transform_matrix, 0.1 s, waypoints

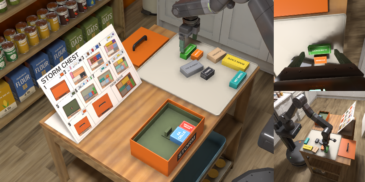R 665 -175 68, 0 -1 -100, 0 -100 1, 102. Camera -40 1092 1215, 44 -54 -71, -80 -60 -4
matrix: 1.000 -0.001 0.002 0.665 -0.001 -1.000 -0.005 -0.175 0.002 0.005 -1.000 0.068; gripper: 0.102

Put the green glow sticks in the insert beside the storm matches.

matrix: 1.000 0.004 0.007 0.664 0.004 -1.000 -0.001 -0.175 0.007 0.001 -1.000 0.039
